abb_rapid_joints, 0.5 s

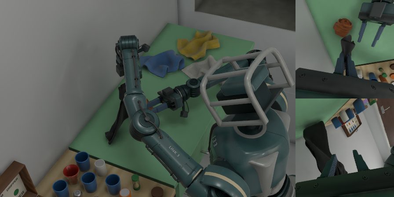R joints 56 68 -67 128 161 -1 111, 450 -91 922, 53 85 0, -81 50 31, 45. L joints 115 -10 -81 43 99 -101 -66, 523 -88 1035, 16 -10 -98, -83 52 -19, 6. Torso joints 220. Base. Camera -222 990 2174, 39 -62 -68, -88 -46 -8
T_ROB_R: MoveAbsJ [55.6,68.4,-67.1,128.5,161.0,-0.7,111.4], vmax, fine, tool0;
T_ROB_R: g_MoveTo 45.1;
T_ROB_L: MoveAbsJ [115.3,-10.0,-80.7,42.6,99.3,-101.1,-65.9], vmax, fine, tool0;
T_ROB_L: g_MoveTo 6.5;
Set_torso [219.6];
Set_base [0.0,0.0,0.0];

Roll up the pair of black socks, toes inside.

T_ROB_R: MoveAbsJ [55.7,68.5,-67.2,128.5,161.0,-0.7,111.5], vmax, fine, tool0;
T_ROB_L: MoveAbsJ [117.8,-12.0,-81.1,45.5,100.9,-98.7,-60.8], vmax, fine, tool0;
T_ROB_L: g_MoveTo 6.1;
Set_base [0.0,-0.1,0.0];
